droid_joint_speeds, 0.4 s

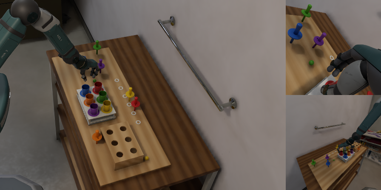R joints -39 40 115 -12 0, 474 356 931, 0 0 -100, 78 63 0, 30, tips 15 24 124, 24 69 125, 7 69 125. Torso joints 724. Base. Camera 488 -1052 2302, 13 68 -72, 99 -7 10

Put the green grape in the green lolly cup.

[-0.14, 0.50, -0.65, 0.17, 0.01, 0.69, 0.000, 0.000, 0.000, 0.000, 0.000, 0.000, 0.000, 0.000, 0.000, 0.000, 0.000, 0.000, 0.000]
